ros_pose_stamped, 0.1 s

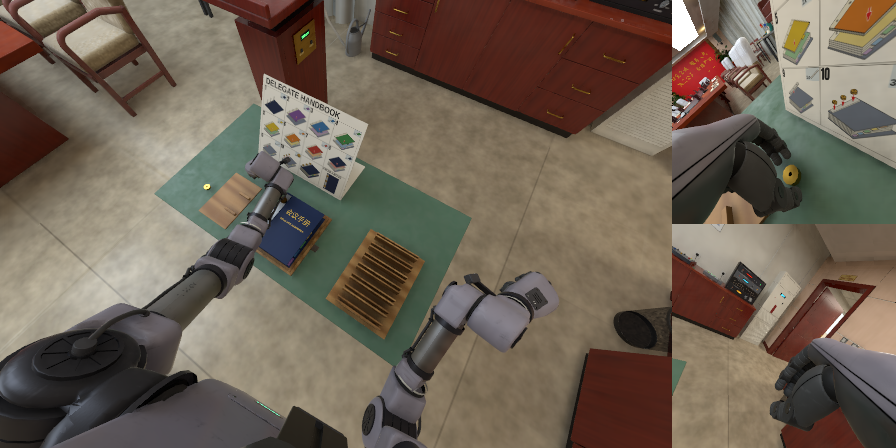R 477 -336 224, 31 -26 -91, 70 -59 41, 15, tips 15 31 125, 22 61 125, 5 62 125, -12 62 121, -31 63 110. L 570 506 21, 0 1 -100, -42 -91 0, 38, tips 15 -20 124, 23 -73 126, 5 -73 125, -11 -40 66, -27 -38 59. Base. Camera 212 25 807, 35 17 -92, 43 -90 0
right_pose: {position: {x: 0.4774, y: -0.3362, z: 0.2236}, orientation: {x: 0.887, y: 0.413, z: 0.090, w: 0.188}}
right_gripper: {position: 0.0152}
right_thumb: {thumb_x: 0.0152, thumb_y: 0.0314, thumb_z: 0.1248}
right_index: {index_x: 0.0217, index_y: 0.0613, index_z: 0.1255}
right_middle: {middle_x: 0.0050, middle_y: 0.0618, middle_z: 0.1255}
right_ring: {ring_x: -0.0121, ring_y: 0.0621, ring_z: 0.1215}
right_little: {little_x: -0.0314, little_y: 0.0629, little_z: 0.1095}
left_pose: {position: {x: 0.5702, y: 0.5055, z: 0.0214}, orientation: {x: -0.977, y: 0.214, z: 0.001, w: 0.003}}
left_gripper: {position: 0.0381}
left_thumb: {thumb_x: 0.0155, thumb_y: -0.0201, thumb_z: 0.1245}
left_index: {index_x: 0.0228, index_y: -0.0732, index_z: 0.1256}
left_middle: {middle_x: 0.0050, middle_y: -0.0733, middle_z: 0.1254}
left_ring: {ring_x: -0.0113, ring_y: -0.0400, ring_z: 0.0660}
left_little: {little_x: -0.0271, little_y: -0.0377, little_z: 0.0592}
base: {forward: 0.0000, left: 0.0000, turn_left: 0.000}

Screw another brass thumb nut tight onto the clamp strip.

right_pose: {position: {x: 0.4771, y: -0.3360, z: 0.2234}, orientation: {x: 0.887, y: 0.413, z: 0.090, w: 0.187}}
right_thumb: {thumb_x: 0.0152, thumb_y: 0.0315, thumb_z: 0.1247}
right_index: {index_x: 0.0215, index_y: 0.0615, index_z: 0.1255}
right_middle: {middle_x: 0.0050, middle_y: 0.0624, middle_z: 0.1254}
right_ring: {ring_x: -0.0122, ring_y: 0.0612, ring_z: 0.1211}
right_little: {little_x: -0.0312, little_y: 0.0629, little_z: 0.1095}
left_pose: {position: {x: 0.5703, y: 0.5055, z: 0.0144}, orientation: {x: -0.977, y: 0.214, z: 0.000, w: 0.003}}
left_gripper: {position: 0.0383}
left_thumb: {thumb_x: 0.0154, thumb_y: -0.0202, thumb_z: 0.1245}
left_index: {index_x: 0.0230, index_y: -0.0734, index_z: 0.1256}
left_middle: {middle_x: 0.0050, middle_y: -0.0735, middle_z: 0.1256}
left_ring: {ring_x: -0.0114, ring_y: -0.0400, ring_z: 0.0654}
